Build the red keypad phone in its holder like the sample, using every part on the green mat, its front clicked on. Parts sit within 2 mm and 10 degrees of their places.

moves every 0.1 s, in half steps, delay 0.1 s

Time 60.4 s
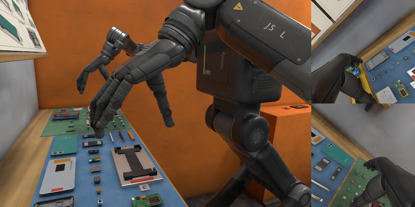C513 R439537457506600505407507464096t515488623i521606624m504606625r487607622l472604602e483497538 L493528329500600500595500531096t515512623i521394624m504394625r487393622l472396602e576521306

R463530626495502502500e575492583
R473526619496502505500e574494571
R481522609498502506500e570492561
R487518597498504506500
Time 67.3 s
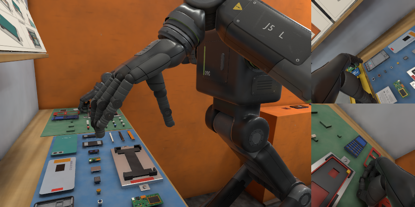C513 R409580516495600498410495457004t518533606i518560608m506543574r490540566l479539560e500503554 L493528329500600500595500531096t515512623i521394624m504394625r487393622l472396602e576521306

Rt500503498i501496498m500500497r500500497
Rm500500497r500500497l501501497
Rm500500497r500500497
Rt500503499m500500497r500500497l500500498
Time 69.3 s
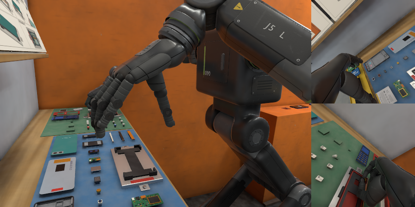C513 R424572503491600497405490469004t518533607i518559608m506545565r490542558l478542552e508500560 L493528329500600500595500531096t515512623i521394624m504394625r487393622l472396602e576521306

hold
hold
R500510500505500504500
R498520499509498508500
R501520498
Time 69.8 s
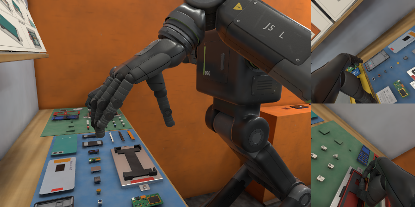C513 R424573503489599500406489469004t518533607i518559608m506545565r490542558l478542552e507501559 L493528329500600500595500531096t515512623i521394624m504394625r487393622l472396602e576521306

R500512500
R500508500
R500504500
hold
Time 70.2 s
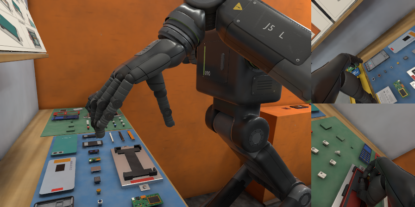C513 R423576503487599501406488468004t518533606i518559608m506545565r490542558l478542552e507501559 L493528329500600500595500531096t515512623i521394624m504394625r487393622l472396602e576521306

R503502499
R503502497
R505502498i500497499r500501500
Rt500501500i500499500r500501500
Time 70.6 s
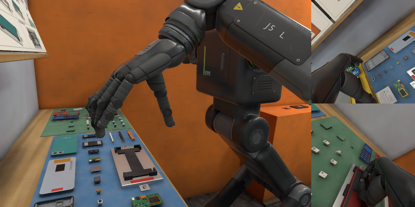C513 R424576503487599501406488468004t517533606i518560608m506545565r490542558l478542552e507502559 L493528329500600500595500531096t515512623i521394624m504394625r487393622l472396602e576521306

Rt500499500i500501500r500499500
Rt500498500r500499500
Rt500497500i500502499
hold
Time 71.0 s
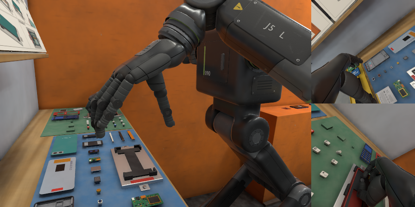C513 R424577503487599501406488468005t517532606i518561608m506545565r490541558l478542552e507502559 L493528329500600500595500531096t515512623i521394624m504394625r487393622l472396602e576521306

Ri500501500
Rt500499501
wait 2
R500490500
R500484500502502501500t500495502i499503500
R497478501502506501500t500491501i499509500m500499504r500500503l500498502
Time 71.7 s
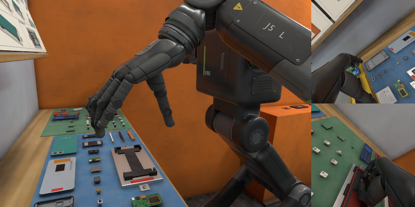C513 R424575503487599502406488469009t517529607i518563608m506545565r490541558l478542552e507501559 L493528329500600500595500531096t515512623i521394624m504394625r487393622l472396602e576521306

R495476502504512500500t500491501i499510500m500500506r500499504l500498503
R487474510508520497500t499495500m500500506l500499502
R478474516509528495500t499498499m500500505r500500502l501499505
R468476523511532494500m500499504r500500502
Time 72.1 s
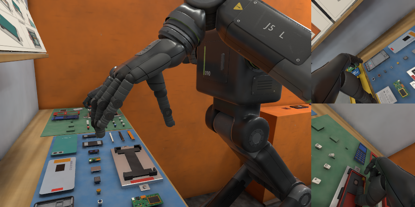C513 R421570505490599508402491481022t517521607i517572608m506544572r490540562l478539556e505501558 L493528329500600500595500531096t515512623i521394624m504394625r487393622l472396602e576521306

R464480528511534494500t500500499r500500502l501500504e466496477
R462486532511534494500m500500501r500500502
R460488533513536495500r500500502l500500501
R462492532514536493500r500500502
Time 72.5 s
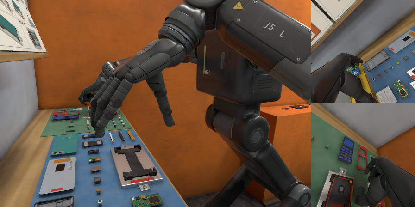C513 R414567512497598517400496505022t517521606i517573608m506543574r490540564l479539559e498501553 L493528329500600500595500531096t515512623i521394624m504394625r487393622l472396602e576520306

R461492531513536495500
R460496533513534495500
R460496533513534495500
R461498535513536495500
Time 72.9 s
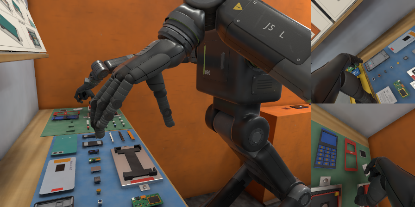C513 R406567519507596526405499530022t517521606i517573608m506543574r490540566l479539560e489502545 L493528329500600500595500531096t515512623i521394624m504394625r487393622l472396602e576520306

R462500534513536495500
R462504534513534495500
R460504533513534495500
R462508534513534495500
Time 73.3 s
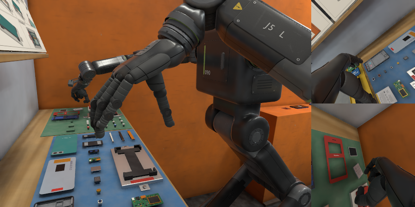C513 R398567527519593530415500553022t517521606i517573608m506543574r490540566l479539560e480505532 L493528329500600500595500531096t515512623i521394624m504394625r487393622l472396602e576520306

R465510531511532496500
R479508519508520497500
R492502508504508500500
hold
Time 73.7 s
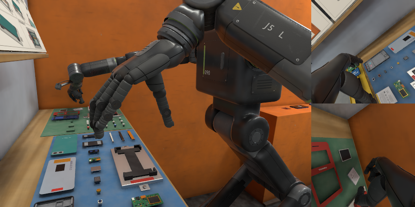C513 R393569531527591532425499566022t517521606i517573608m506543574r490540566l479539560e474507520 L493528329500600500595500531096t515512623i521394624m504394625r487393622l472396602e576520306

R504496502
hold
hold
L502502501
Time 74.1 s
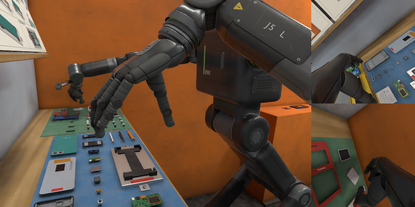C513 R393569531526591532425498566022t517521606i517573608m506543574r490540566l479539560e474507520 L493528329500600500595500531096t515512623i521394624m504394625r487393622l472396602e576520306

R500496500e498498504 L502510501e500508500
Re499504513 L502520501e499518497
R502496501e499514517 L503528499e497528497
Re498518519 L503530499e497532497
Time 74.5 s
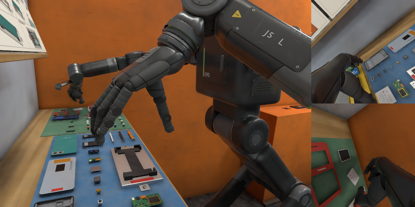C513 R393569531526591532425498566022t517521606i517573608m506543574r490540566l479539560e474507521 L493532329500600500595500531096t515512623i521394624m504394625r487393622l472396602e576522305

Re499518517 L502528501500500500500e497530497
R502498501e498516514 L502526501e497526497
Re499512508 L502516501e499518497
hold
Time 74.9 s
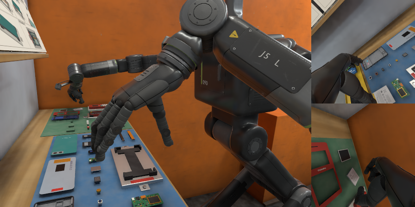C513 R393569531526591532425498566022t517521606i517573608m506543574r490540566l479539560e474511524 L493538329501600500595499531096t515512623i521394624m504394625r487393622l472396602e576529304

hold
hold
hold
hold
R492504508503508499500 L503498499
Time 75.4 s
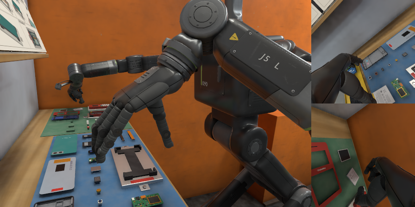C513 R393569531526591532425498566022t517521606i517573608m506543574r490540566l479539560e473512525 L493538329500600500595500531096t515512623i521394624m504394625r487393622l472396602e576529304

R485512515505516498500
R486518513506520496500
R492518508505516498500
R498510504504510500500 L502498501
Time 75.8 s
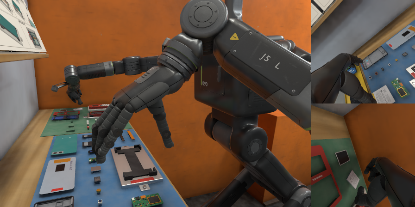C513 R391571533530590532431498572022t517521606i517573608m506543574r490540566l479539560e470514516 L493538329501600500595499531096t515512623i521394624m504394625r487393622l472396602e576529304

R503502503
hold
hold
hold
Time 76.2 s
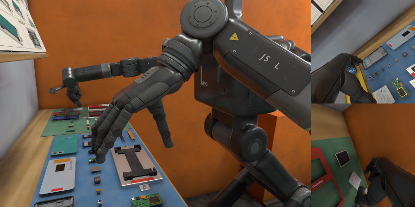C513 R390573534532589532434497575022t517521606i517573608m506543574r490540566l479539560e469515511 L493538329500600500595500531096t515512623i521394624m504394625r487393622l472396602e576529304

R501518503
R501534503
R501534503
R502520501
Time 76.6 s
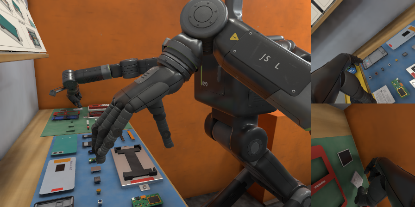C513 R390578534532589532434497575022t517521606i517573608m506543574r490540566l479539560e468518509 L493538329501600500595499531096t515512623i521394624m504394625r487393622l472396602e576529304

R502510501
hold
hold
R502498501
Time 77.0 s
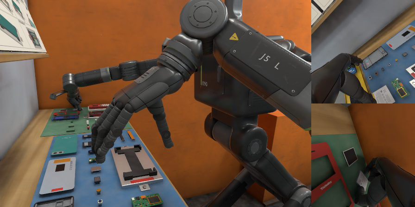C513 R390580534532589532434497575022t517521606i517573608m506543574r490540566l479539560e468519508 L493538329500600500595499531096t515512623i521394624m504394625r487393622l472396602e576529304

Rt500505500i500494499
hold
Ri501495500
Rt500499500i500499500
Rt500501499i500497499m500500498r500500499l500500499
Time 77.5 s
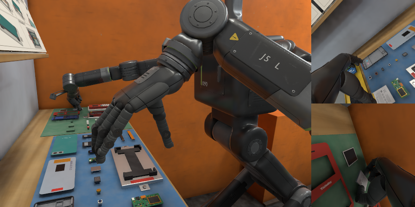C513 R390580534532589532434497575017t517523606i517568608m506544574r490540565l478539559e468519508 L493538329501600500595499531096t515512623i521394624m504394625r487393622l472396602e576529304

Rm500500497r500500497l501500497
Rt501504499i501496499m500500497
Rm500500497r500500497l501501497
Rm500500497r500500497
Rm500500497l500500498
